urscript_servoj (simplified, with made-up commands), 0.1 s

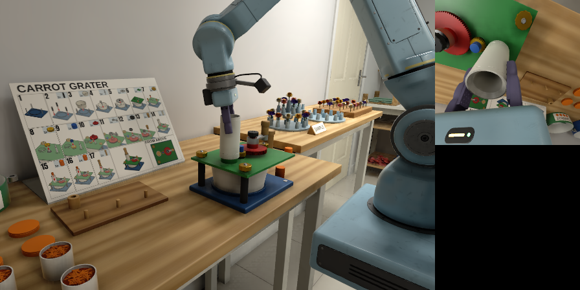R joints -1 23 33 114 -33 68 -7, 414 182 179, -16 -9 -98, -51 86 0, 47. Torso joints 507. Camera -3 691 328, 64 -72 -28, -75 -67 2
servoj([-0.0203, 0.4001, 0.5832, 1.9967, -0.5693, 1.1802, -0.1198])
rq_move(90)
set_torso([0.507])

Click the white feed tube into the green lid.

servoj([-0.0241, 0.4071, 0.5799, 1.9930, -0.5744, 1.1793, -0.1169])
rq_move(124)
